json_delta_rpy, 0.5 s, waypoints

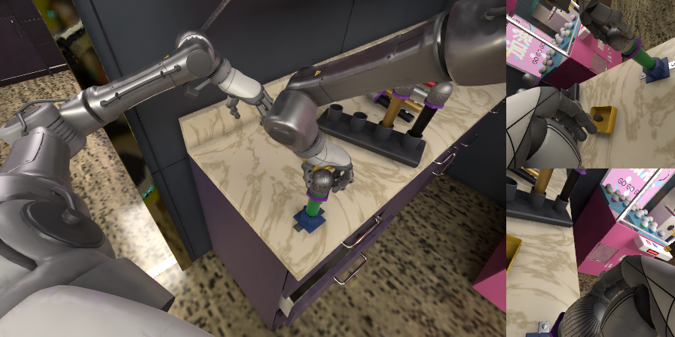R 543 107 175, 0 1 -100, 63 -78 -1, 45, tips 14 20 134, 25 82 136, 6 82 135, -11 75 132. L 615 360 225, 30 9 -95, -32 95 -2, 60, tips 12 -13 134, 25 -89 135, 6 -89 135, -11 -89 131. Base. Camera 124 46 640, 58 36 -73, 52 -85 0

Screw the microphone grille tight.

{"right": {"position": {"x": 0.6, "y": 0.4, "z": -1.1}, "rotation": {"roll": -0.4, "pitch": -0.1, "yaw": -60.9}, "grip": 0.30, "thumb": {"thumb_x": 0.8, "thumb_y": 18.8, "thumb_z": -3.8}, "index": {"index_x": -1.2, "index_y": -11.9, "index_z": -2.0}, "middle": {"middle_x": 0.0, "middle_y": -7.0, "middle_z": -2.0}, "ring": {"ring_x": 0.0, "ring_y": -0.2, "ring_z": 0.0}}, "left": {"position": {"x": 0.2, "y": -0.3, "z": 0.0}, "thumb": {"thumb_x": 0.4, "thumb_y": 0.2, "thumb_z": 0.0}, "index": {"index_x": -0.7, "index_y": -0.3, "index_z": 0.0}, "middle": {"middle_x": 0.0, "middle_y": 0.5, "middle_z": 0.0}, "ring": {"ring_x": 0.0, "ring_y": -0.2, "ring_z": 0.0}}, "base": {"forward": 0.1, "left": -0.1, "turn_left": 0.0}}
